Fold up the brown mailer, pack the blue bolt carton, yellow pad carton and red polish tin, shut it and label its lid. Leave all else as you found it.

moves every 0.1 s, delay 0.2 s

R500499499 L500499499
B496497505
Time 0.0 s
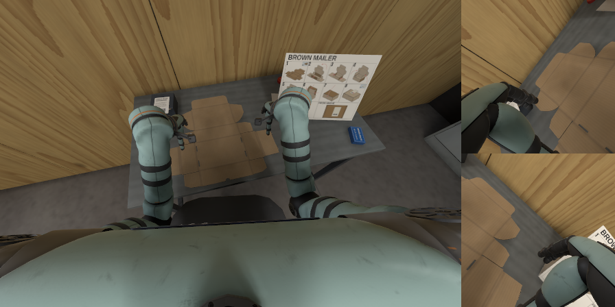C563 R532614342500600500495500600081t513490603i518589604m503590605e554618267 L458612325500600500505500400080t513510603i518411604m503410605e446620253 E497562

B486489519
B474479534
R505496493 L505495493 B467473544
B465471546
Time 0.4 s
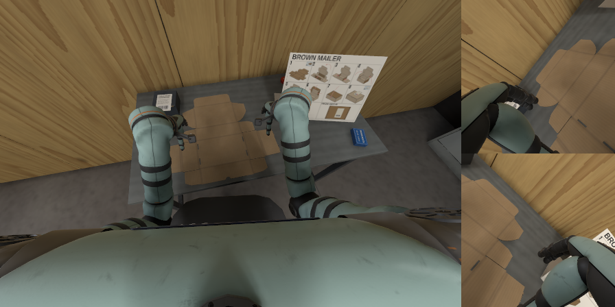C564 R533615340501600499495501600081t513490603i518589604m503590605e557618263 L459612324501600499505499400080t513510603i518411604m503410605e448620249 E497561

B469474541
B478483528
B491493512
hold
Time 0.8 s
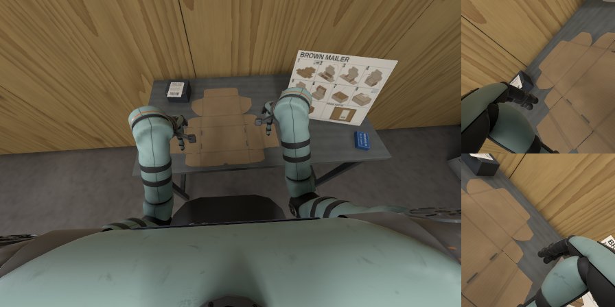C563 R531614343499600501495499600081t513490603i518589604m503590605e552618271 L457611327499600501505501400080t513510603i518411604m503410605e443620257 E497562

hold
hold
hold
hold
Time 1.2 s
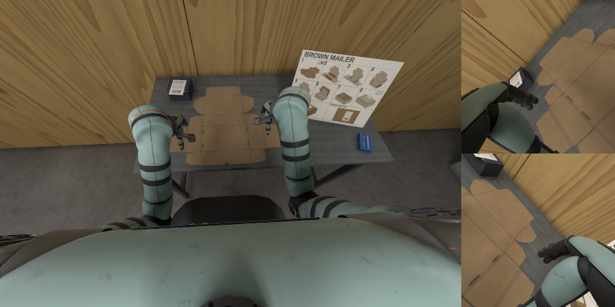C564 R533615342500600499495501600081t513490603i518589604m503590605e556618265 L458612325500600499505499400080t513510603i518411604m503410605e447620251 E497562

hold
hold
hold
hold
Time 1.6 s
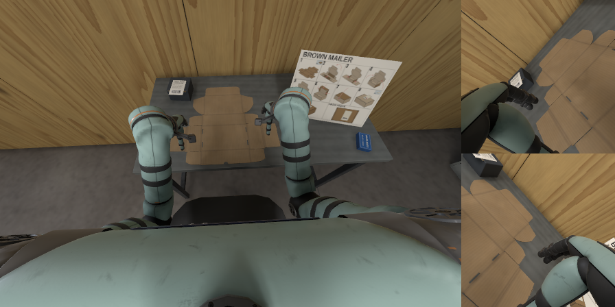C563 R532614342500600500495500600081t513490603i518589604m503590605e554618268 L458612326500600500505500400080t513510603i518411604m503410605e445620254 E497562

R500499499 L500499499
R500504498e521504507 L501504498e480506505
R500513498e541510515 L501513498e462514512
R501522499e541514516 L500521499e456518515
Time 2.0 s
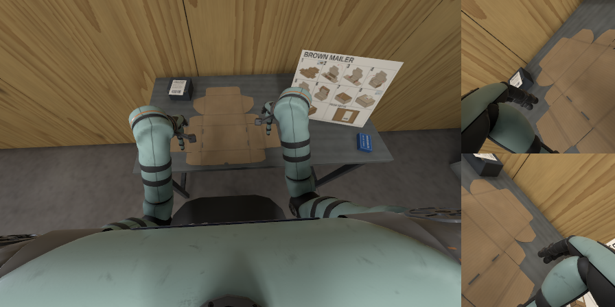C563 R532615342500600500495500600081t513490603i518589604m503590605e558618268 L458612325500600500505500400080t513510603i518411604m503410605e442620253 E497561

R501524500e523518510 L499523501e456516516
R500520500e506521505 L499521500e471516512
R499513499e496521505 L499514498e495519508
Re496512504 Le504512504
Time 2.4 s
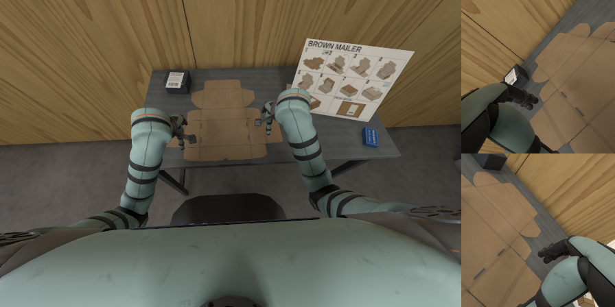C565 R532615339500600500495500600081t513490603i518589604m503590605e570615269 L458613322499600500505500400080t513510603i518411604m503410605e425618256 E497562

hold
hold
hold
hold
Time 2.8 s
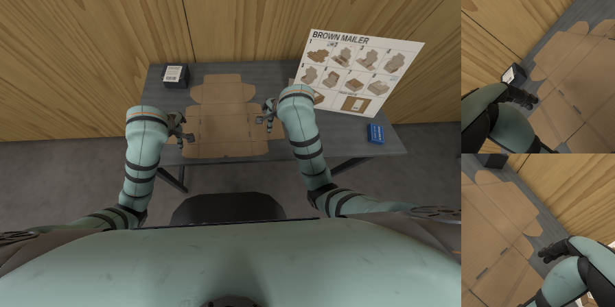C565 R532613338500600500495500600081t513490603i518589604m503590605e568615269 L458610321500600500505500400080t513510603i518411604m503410605e426618256 E497562

hold
E504489
E509473
E513462
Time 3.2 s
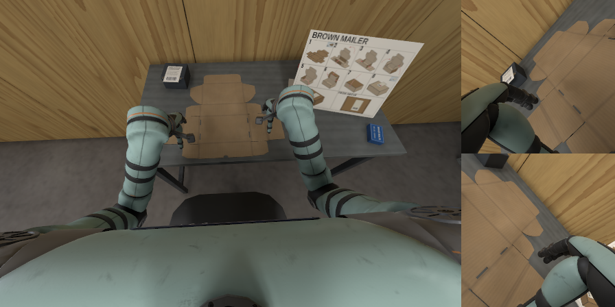C565 R533614337500600500496500600081t513490603i518589604m503590605e569616268 L458611321500600500504500400080t513510603i518411604m503410605e426618256 E497561

E511468
hold
hold
hold
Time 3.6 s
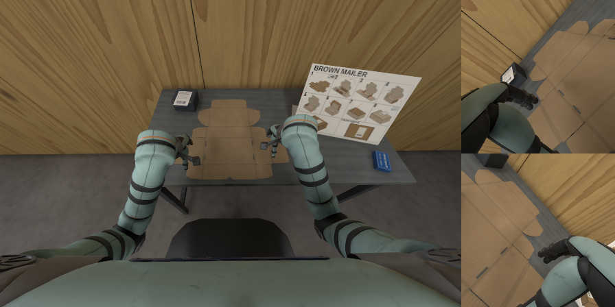C557 R538616333500600500500500600081t513490603i518589604m503590605e570618263 L462613320500600500500500400080t513510603i518411604m503410605e427620257 E500553

hold
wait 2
R506510514499500498500 L494509516499500501500
R512522528498500497500 L488520533498500503500
R514527534497500496500 L485524539498500503500
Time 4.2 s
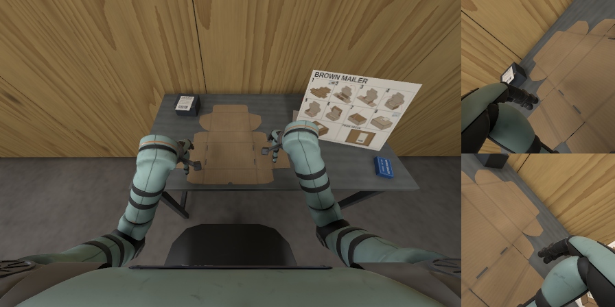C556 R538616334500600500500500600081t513490603i518589604m503590605e572617264 L462614322500600500499500400080t513510603i518411604m503410605e425619259 E500553

R514527534497499496500 L484524539498500503500
R514525533498499496500 L484523537499500503500
R514525532499500496500 L485522536499500503500
R514525532499500496500 L485522537499500503500
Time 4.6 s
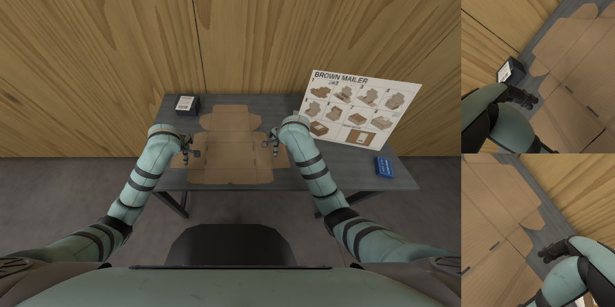C557 R544629349507600494500506600081t513490603i518589604m503590605e578612271 L456625338494600495500495400080t513510603i518411604m503410605e416613267 E500553

R513524530498500497500 L485523538499500503500
R509514518 L485523538499500502500
R504503506 L486521535499501502500
L491511520
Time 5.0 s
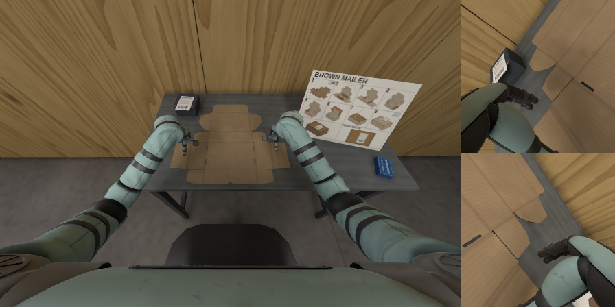C557 R550640362512599490501510600081t513490603i518589604m503590605e578607278 L449636355490599492500492400080t513510603i518411604m503410605e414607276 E500553

R500498498 L497502506501500501500
hold
hold
hold
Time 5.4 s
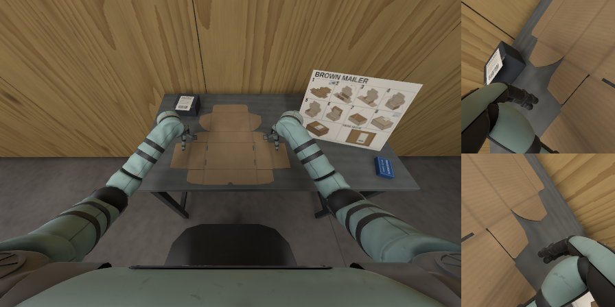C557 R551640362512599491501509600081t513490603i518589604m503590605e579607278 L446641363488599491500491400080t513510603i518411604m503410605e415605279 E500553

hold
L500498499
R499497498 L501497498
hold
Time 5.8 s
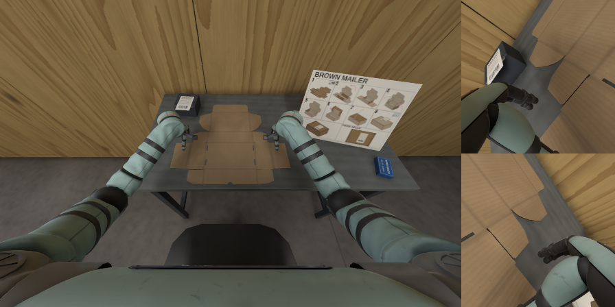C557 R551640363512599491501509600081t513490603i518589604m503590605e579607278 L446641363488599491500491400080t513510603i518411604m503410605e415605279 E500553

hold
L500499499
hold
R500506499 L500505499
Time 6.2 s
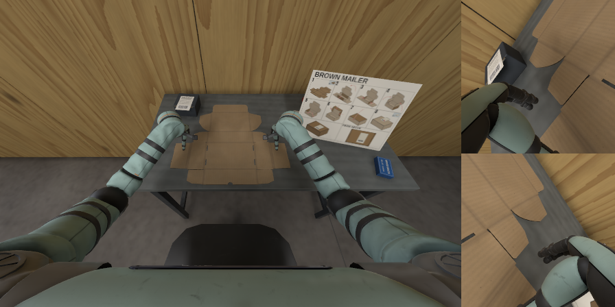C557 R550640362512599491501509600081t513490603i518589604m503590605e579607278 L446640363488599491500491400080t513510603i518411604m503410605e415605279 E500553

R500517498 L501517498
R499523497 L501523497
R499521497 L501521496
R500516498 L501516496
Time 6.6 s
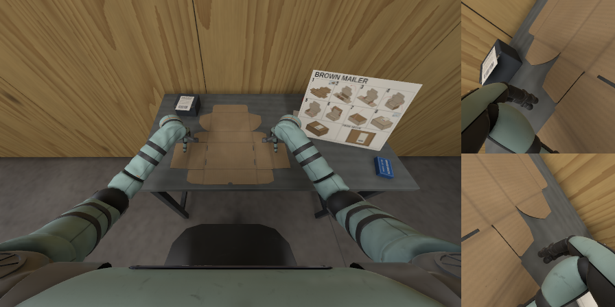C557 R550647362512599491501509600081t513490603i518589604m503590605e578608276 L447647362488599491500491400080t513510603i518411604m503410605e415606278 E500553

R500512498 L500512497
R500507498 L500507498
R500505498 Le498498502
R500504499
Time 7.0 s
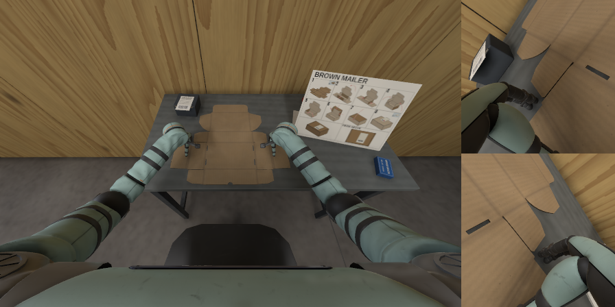C556 R550652362512599492501508600081t513490603i518589604m503591605e578609276 L447652362488599492500492400080t513510603i518411604m503410604e416607278 E500553

hold
Rm501498501
R500503497 L500503497m501502502
R500501492m502498502 L501502492
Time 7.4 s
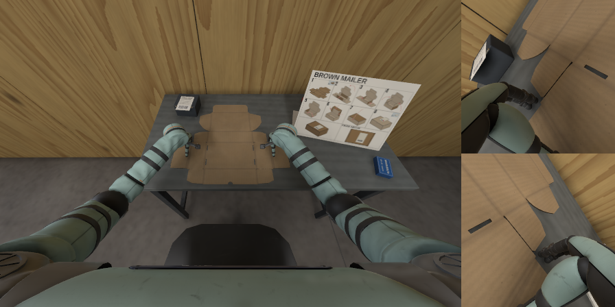C556 R550652363512599493501507600081t513490603i518589604m503591604e578609276 L447652363488599493500493400080t513510603i518411604m503410604e415607278 E500553

R499500487498499500500 L501501486
R499500482m502493502 L501500480m502506502
R500500477498499500500m502492502e507505487 L501500475498499500500m502508502
R500500476m501491502e508505486 L501501473m502509502
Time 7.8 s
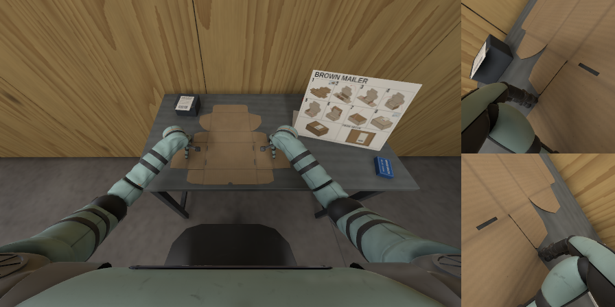C557 R550652357512599493500507600081t513490603i518590604m504594605e579611271 L447652357488599493500493400080t513510603i518410604m503406605e414609273 E500553

R500501476498499500500m501492502 L500501473498499500500
R501501477498499500500i501499500m500493501 L500501473m501507501
R501501477498499500500 L501501473498499500500m500507501
R501502477498499500500 L501501473i501501501
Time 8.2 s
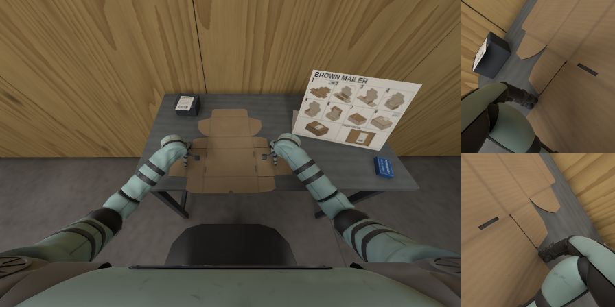C557 R550652348512599493498507600081t513490603i518590604m504590606e583614264 L448652346488599493501493400080t513510603i517410604m504410606e411613265 E500553

R501501477498499500500 L500501473498499499500
R501501477498499500500i500499501 L500501473498498500500
R501501477498499500500 L501501473
R500501478498499500500m500496501 L501502474498499500500m500503500e496503482
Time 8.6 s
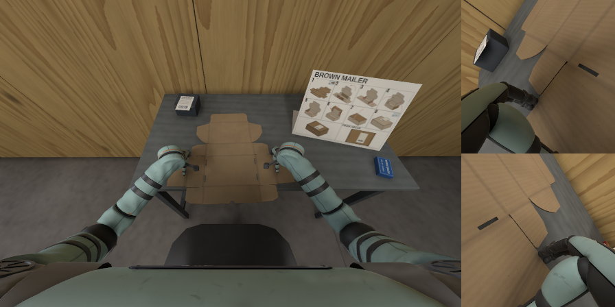C557 R550652338512599493497507600081t513490603i518589604m504589605e585616256 L448652335488599493504493400080t513511603i518412605m504412606e410616255 E500553

R500501480498499500500 L500502476m500502500
R500501483 L500501480m499502500
R501497490499499500500m500497501 L499497489m499502501
R501490499i501499500 L497489500i500499500m500501501
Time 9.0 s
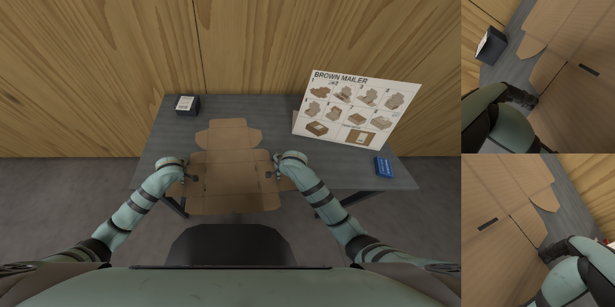C556 R550652330512599493496508600081t513489603i517589604m504589605e586617249 L448652325488599492505493400080t513511603i518412605m504412605e408617248 E500553

R497485501499498500500 L495484507499501496500i500498499m500498500
R491487496499495500500i500501500m500503499 L492485509499504489500m500497499
R486490490500493499500 L491488509500507485500i500499500
R484491487501492499500m500503499 L490489508500508483500
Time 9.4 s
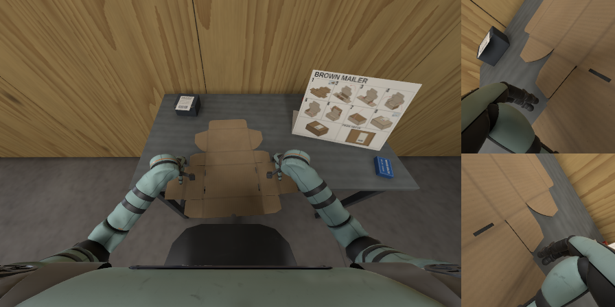C557 R548647329513599493491508599081t513489603i518588604m504586606e586617250 L446647327496599491501491400080t513511603i518411604m503412606e405616248 E500553

R483492486501492500500e503499498 L490490507500508483500m500499500
R483493486501492500500e502500498 L491490508501508483500
R484494487501491500500 L491490509501508482500
R483494487501491500500 L491490509500508482500
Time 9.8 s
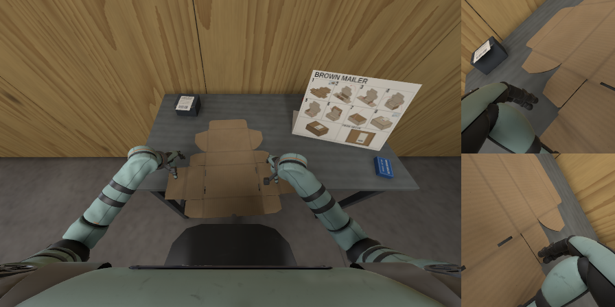C557 R541644324515599496479507598081t513489603i518589604m504589605e587618249 L443643331520598490486493401080t513511603i518411604m503410605e396610248 E500553

R483493486501492500500 L491490509500508483500
R483493486500492500500 L491491509500508483500
R488494489500494500500 L493492506501505487500
L497495503501502494500
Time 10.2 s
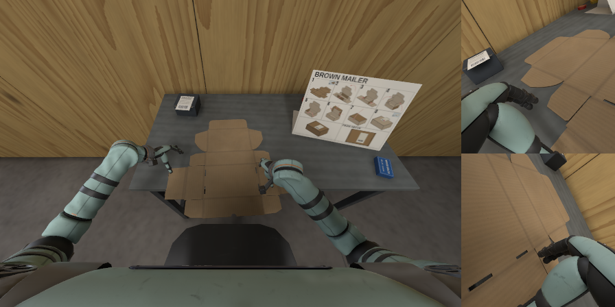C557 R533642318515599499467506594081t513489603i518589604m504589605e585618247 L440639335543589485472498404080t513511603i518411604m503410605e391605250 E500553

R500499498
hold
hold
hold
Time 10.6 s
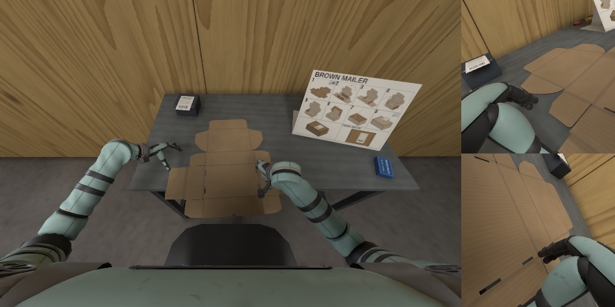C557 R532641317515599500465506593081t513489603i518589604m504589605e585618247 L439638336548587485470500404080t513511603i518411604m503410605e391605250 E500553

hold
L501498498
hold
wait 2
Lt504498501i500498499
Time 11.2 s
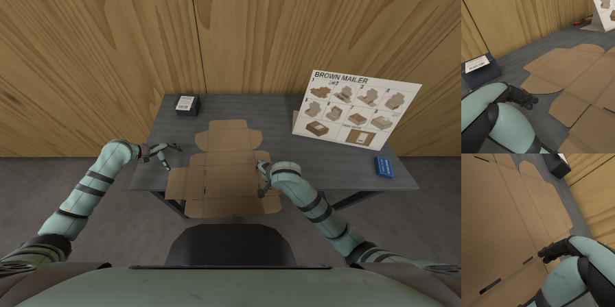C557 R532641317515599500465506593081t513489603i518589604m504589605e585618247 L439638336548587485471500404080t513511603i518411604m503410605e391605250 E500553

Lt528480501i501494497m500493499
Lt548454491i502480489m500482496
Lt545432474i504475483m500473490
Lt514425461i503478482m500474487
Lt489443467i502488488m501480485
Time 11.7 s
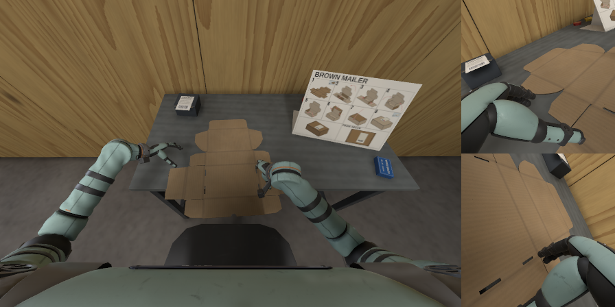C557 R532641317515599500465506593081t513489603i518589604m504589605e585618247 L439638336548587485471500404066t561471596i520393594m503393601e391605250 E500553

Lt482468481m501489490
Lt488488494i501497496m500496496
Lt494501504i502502502m500520514
Lt492509511i502513510m500567515
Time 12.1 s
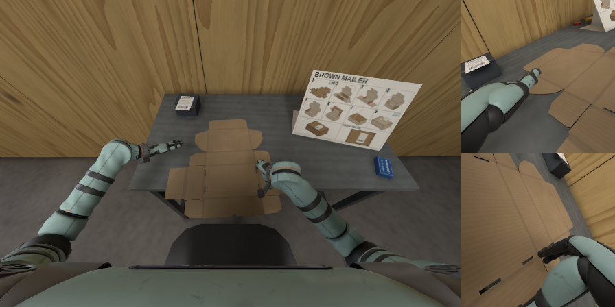C557 R532641317515599500465506593081t513489603i518589604m504589605e585618247 L439638336548587485471500404024t551416564i522383586m504373587e391605250 E500553

Lt486514513i502516512m501589482
Lt482515510i501518511m501567451
Lt485510506i501511505m501528453
Lt491505502
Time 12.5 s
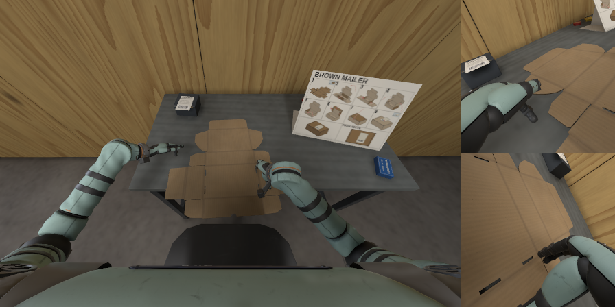C557 R532641317515599500465506593081t513489603i518589604m504589605e585618247 L439638336548587485471500404000t536428578i524402600m504463578e391605250 E500553

Lt496503500i500504501m500500493
Lt499502500i500498498
R494501497502497501500 L500499503499499496500t500501500i500497498
R482504493505491502500 L498501509497497489500t500501500
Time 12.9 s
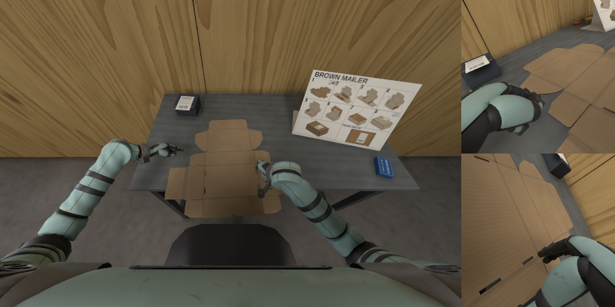C557 R532641317515599500465506593081t513489603i518589604m504589605e585618247 L439638336548587485471500404000t528434580i524412605m505466554e391605250 E500553

R474507490506488502500 L497502514496496485500
R471509489507487502500 L497503515496496483500i501497498
R473509489507487503500 L497503515496496483500i501497498
R477508490506487503500 L498502515496496485500i501497498
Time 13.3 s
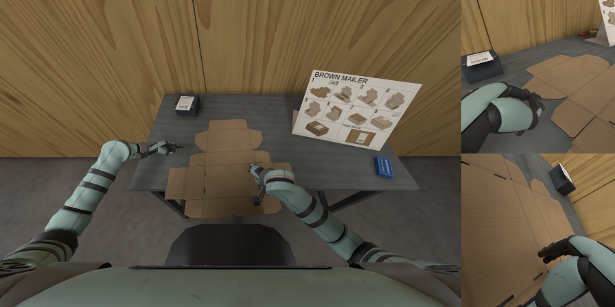C557 R522645314512599511450497587081t513489603i518589604m504589605e586618246 L439639341565574483475500403000t528434580i524411604m505466554e394607254 E500553

R483508492505490502500 L500501514496497487500i500497498
R490508495 L502502513495497490500i500496498
R496507497502499501500 L504501512495498493500
R499506498505500501500 L505500510496499495500
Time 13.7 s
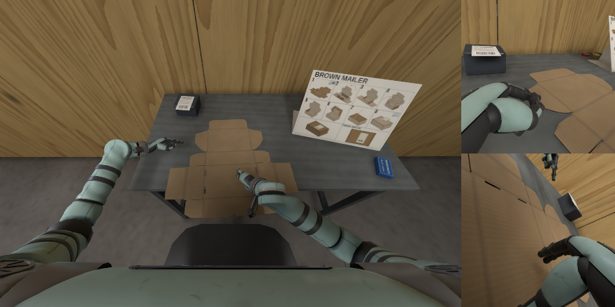C557 R513649311508598519439490579081t513489603i518589604m504589605e586618246 L439640348580557482480498402000t528434580i524411604m505466554e399607261 E500553

R501504497510500501500 L504500508497499496500i501497498
R501501496514500501500e506499485 L504500506498499497500i501497498
R501501494517500501500e506499482 L505500504498499498500i501497498
R501501495518500501500 L505500504498499499500i500497498
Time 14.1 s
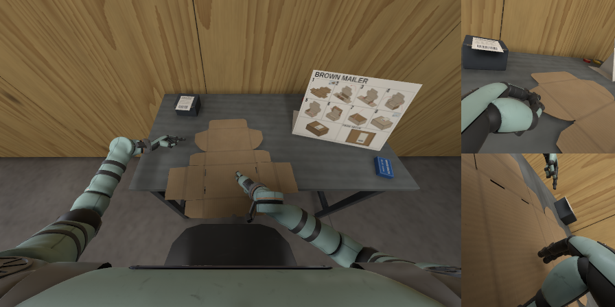C557 R513651311507595532439479576081t512489603i518589604m504589605e588618241 L441641352584550480480494402000t528434580i524411604m505466554e402607266 E500553

R501501495518500501500 L505500505498500498500i500497498
R501501496519500500500 L507500505499500498500i500497498
R501501497515500500500 L514500504499500499500i500496498
R501501497 L524499503
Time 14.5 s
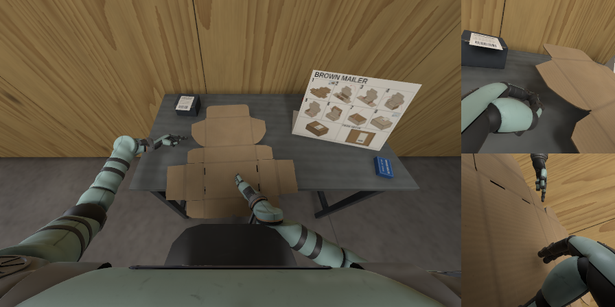C557 R513651310507583556439459568081t512489603i518589604m504589605e588619232 L443641355586547479481492402000t528434580i524411604m505466554e404606270 E500553

R501500499502500501500t501501500 L532498502
L536498502
L537498502i501497498
L537498502i501497498
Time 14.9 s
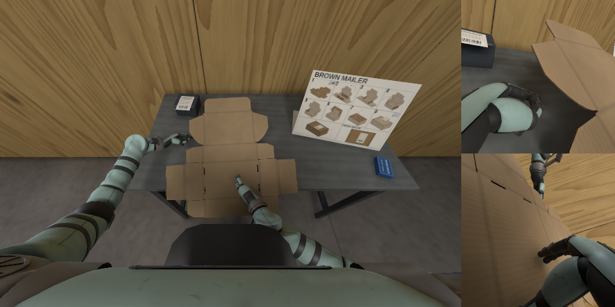C557 R513651309506579561439455565081t512489603i518589604m504589605e588619230 L456641356586547478480491402000t528434580i523411604m505466554e409608271 E500553

R500499501498501497500t502501501 L529498502502499499500i501497498
R499499502494504492500 L514499501505498496500i501497498
R499499502490505490500 L503499501507498495500i500497498
R498499501489504490500t500501500 L500498500507499495500i500497498
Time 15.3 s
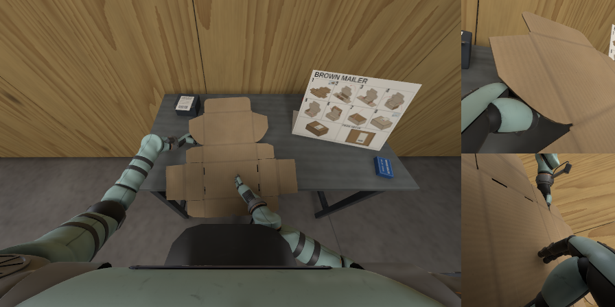C557 R513651310513581557439461569081t514489603i518589604m504589605e585620231 L467641357587545481482495402000t528434580i524411604m505466554e414611271 E500553

R498499501489503491500t499500500 L500497499506500494500i500496498
R499500502489502493500 L500497498506501495500
R500502502489501493500e486504512 L501496497506502495500
R500503503489501493500 L500496498505502495500t500500499
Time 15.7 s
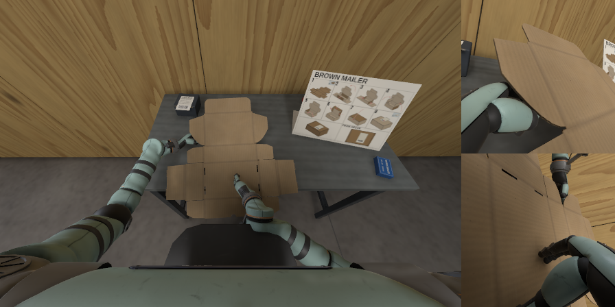C556 R513651310526587542438481576081t513490603i517590604m503590605e578622234 L468641358591540485481506402000t527434580i524411604m505466554e418613270 E500553

R500503504489501493500 L500496499505502496500i501497498
R500504504488501493500i503498501 L500496498505502496500i501497498
R500505504488501493500e481502512 L500496498504502495500t501500500i501497498
R500506504488501493500e485500517 L500496499504502495500i500497498
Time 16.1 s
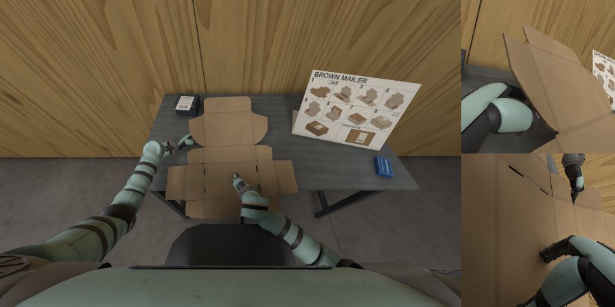C556 R512651311533590529438498578081t513490603i515590604m503590605e571623238 L468639357593534485479515403000t527434579i524411604m505466554e420613271 E500553

R501505503490501494500i504498501e489500516 L500496499504501497500i500497498
R502503501494501496500e493500509 L501497499i500497498
Li501497498
R502505501i505498501 Li501497498
